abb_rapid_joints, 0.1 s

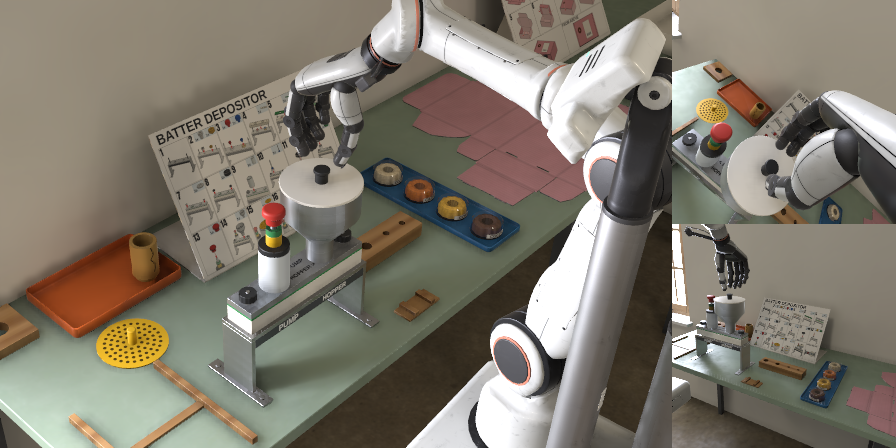R joints 16 -20 112 0 63 -46, 508 -57 394, 1 0 -100, 99 11 1, 42, tips 21 35 176, 30 98 178, 6 98 178, -18 99 173, -39 102 155. Torso joints 494. Base. Camera -333 1040 1276, 48 -65 -60, -79 -61 3
MoveAbsJ [16.5,-19.9,112.1,-0.1,62.7,-45.5], vmax, fine, tool0;
g_MoveTo 42.1;
Set_thumb [21.2,34.8,176.5];
Set_index [29.6,98.0,178.4];
Set_middle [5.7,98.4,178.2];
Set_ring [-17.7,98.8,172.7];
Set_little [-38.9,101.8,154.9];
Set_torso [494.4];
Set_base [0.0,0.0,0.0];

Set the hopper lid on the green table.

MoveAbsJ [16.4,-19.8,112.4,-0.1,62.5,-45.5], vmax, fine, tool0;
g_MoveTo 42.4;
Set_thumb [21.5,34.6,176.8];
Set_index [29.5,98.3,178.4];
Set_middle [5.7,98.6,178.3];
Set_ring [-17.7,98.7,172.7];
Set_little [-38.9,101.6,154.9];
Set_base [0.0,0.1,0.0];
